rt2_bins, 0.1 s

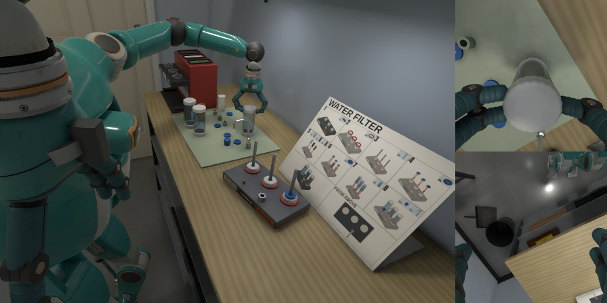R 260 -319 350, 0 0 -100, 0 100 0, 126, tips 0 -75 146, 12 74 147, -12 74 147. L 471 500 116, 1 0 -100, 98 -21 1, 46, tips 0 34 132, 12 -29 130, -12 -28 130. Base. Camera 398 -478 571, -1 83 -56, 100 4 5

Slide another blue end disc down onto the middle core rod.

0 128 128 128 128 128 128 0 128 128 128 128 128 128 128 128 128 128 128 131 128 128 128 194 128 128 128 128 128 128 128 128 128 128 128 128
